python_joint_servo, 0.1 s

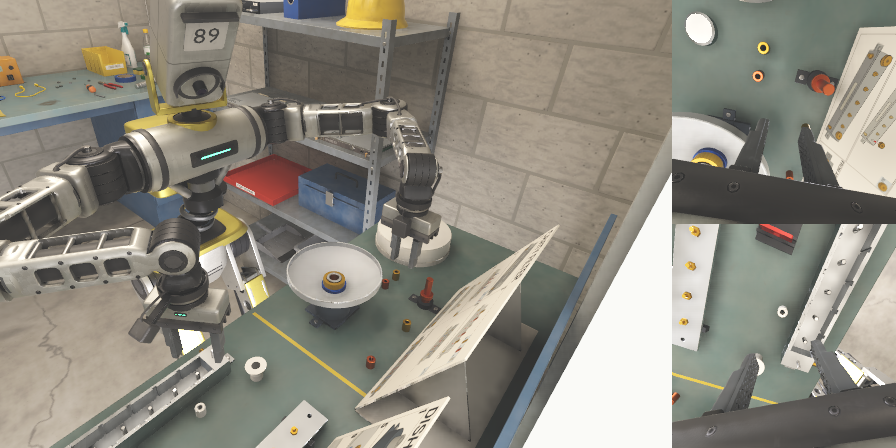R joints 94 63 -89 117 -87 93 109, 387 -257 132, 0 0 -100, -82 -57 0, 60. L joints 99 37 -97 87 97 -89 -40, 501 181 139, 0 -1 -100, 100 1 0, 34. Torso joints 421. Base. Camera 824 -459 668, -53 65 -54, 76 65 4
right.servo_j([1.632, 1.099, -1.551, 2.044, -1.514, 1.623, 1.909])
right.gripper.move(0.060)
left.servo_j([1.727, 0.649, -1.693, 1.511, 1.701, -1.546, -0.704])
left.gripper.move(0.034)
torso.move(0.421)
base.move(0.000, 0.000, 0.000)

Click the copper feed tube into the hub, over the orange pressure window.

right.servo_j([1.644, 1.099, -1.569, 2.043, -1.512, 1.614, 1.908])
left.servo_j([1.687, 0.654, -1.703, 1.373, 1.674, -1.522, -0.845])
torso.move(0.422)
